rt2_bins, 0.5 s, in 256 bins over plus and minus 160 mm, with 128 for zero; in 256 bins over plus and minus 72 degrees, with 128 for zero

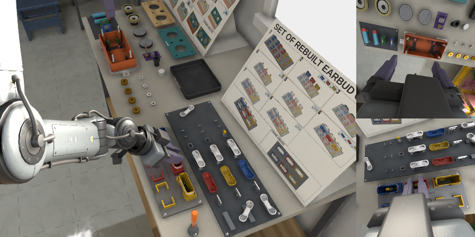R 267 -301 811, 65 1 -76, 1 -100 0, 16. L 240 270 945, 0 0 -100, 0 -100 0, 94. Base. Camera 87 -785 1552, 24 61 -75, 93 -36 0

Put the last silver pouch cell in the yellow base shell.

0 177 139 159 128 128 128 199 128 128 128 128 128 128 0 128 128 128
